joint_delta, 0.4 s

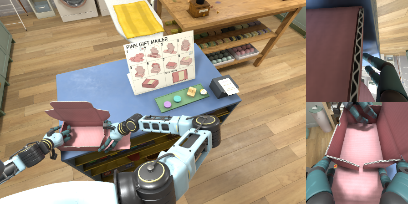R joints 54 61 -92 113 95 -25 43, 393 -76 828, 15 73 -67, 98 -19 1, 112, tips 19 -65 131, 19 88 117, -19 62 132, -19 -64 132. L joints 28 51 -67 118 5 -47 -27, 483 107 832, 70 -32 -64, 35 93 -8, 5, tips 19 18 130, 19 -3 127, -19 -13 131, -19 28 134. Torso joints 710. Base. Camera 26 -212 1627, 53 -17 -83, -27 -96 2

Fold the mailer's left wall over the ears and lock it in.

R499495501492511493490500t500503501i500493504m500505498r500500500 L471489507481429527533495t500492497i500510494m500500500r500499500 T499 B500500500
